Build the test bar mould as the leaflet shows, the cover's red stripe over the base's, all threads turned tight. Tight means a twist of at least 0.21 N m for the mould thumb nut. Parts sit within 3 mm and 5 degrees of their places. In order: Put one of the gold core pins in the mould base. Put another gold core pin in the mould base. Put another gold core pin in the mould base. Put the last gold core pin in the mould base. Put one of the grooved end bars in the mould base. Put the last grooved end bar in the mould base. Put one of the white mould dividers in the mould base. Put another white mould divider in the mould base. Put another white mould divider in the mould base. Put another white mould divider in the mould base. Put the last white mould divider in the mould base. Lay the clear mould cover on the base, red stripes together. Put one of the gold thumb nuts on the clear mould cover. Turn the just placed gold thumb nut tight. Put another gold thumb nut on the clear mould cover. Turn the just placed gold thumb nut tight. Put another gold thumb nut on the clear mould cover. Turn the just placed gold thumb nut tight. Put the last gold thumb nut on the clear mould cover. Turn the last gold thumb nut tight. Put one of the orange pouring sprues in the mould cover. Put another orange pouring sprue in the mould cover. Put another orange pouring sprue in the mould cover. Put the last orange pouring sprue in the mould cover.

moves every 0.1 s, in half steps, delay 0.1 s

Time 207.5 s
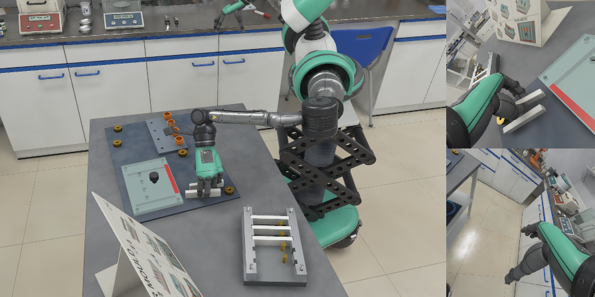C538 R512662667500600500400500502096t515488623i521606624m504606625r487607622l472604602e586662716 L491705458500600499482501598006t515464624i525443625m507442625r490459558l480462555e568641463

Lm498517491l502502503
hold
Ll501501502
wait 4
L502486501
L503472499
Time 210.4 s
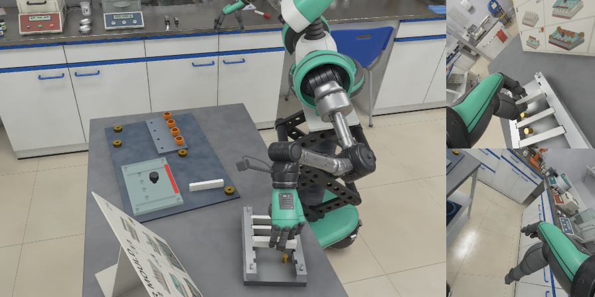C538 R513662667500600500400500502096t515488623i521606624m504606625r487607622l472604602e586662716 L538693403499600496496504600006t515464624i525443625m508442625r490459558l481464558e603685468

hold
hold
L502500501498498499500
L502504501
L500506500
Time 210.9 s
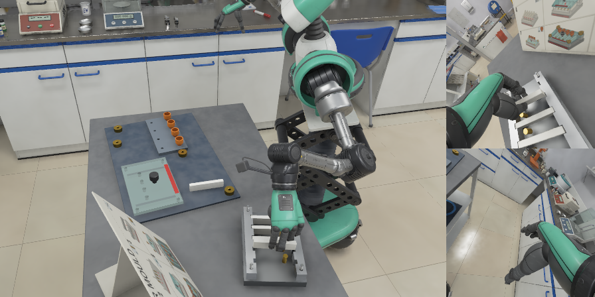C538 R512662667500600500400500502096t515488623i521606624m504606625r487607622l472604602e586662716 L538694403500600495496505600006t515464624i525443625m508442625r490459558l481464558e604685469

L500506500
L500508500
L500510500
L500508500
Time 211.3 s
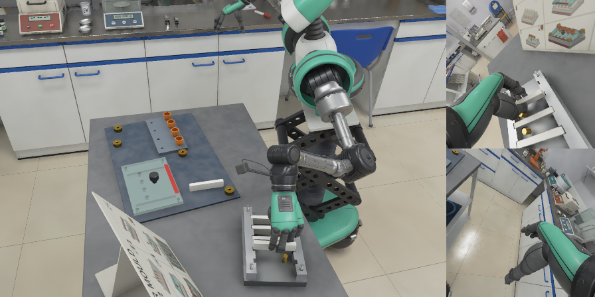C538 R512662667500600500400500502096t515488623i521606624m504606625r487607622l472604602e586662716 L538696403500600495496505600006t515464624i525443625m508442625r490459558l481464558e604686469

hold
hold
hold
L502508501498500499500
L502516501
